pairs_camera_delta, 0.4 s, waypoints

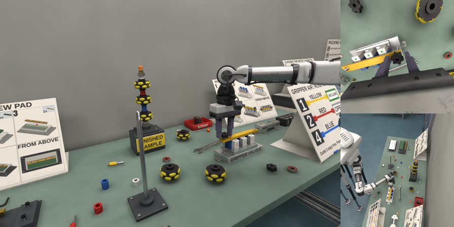R 208 78 711, 5 96 28, -91 15 -38, 41. Base. Camera 1238, -5 -96 -28

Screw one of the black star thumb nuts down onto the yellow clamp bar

position x=+0 y=+0 z=+0 rotation rx=-0.3 ry=-11.5 rz=-3.5 grip=-40 | base forward=+0 left=+0 turn_left=+0.0
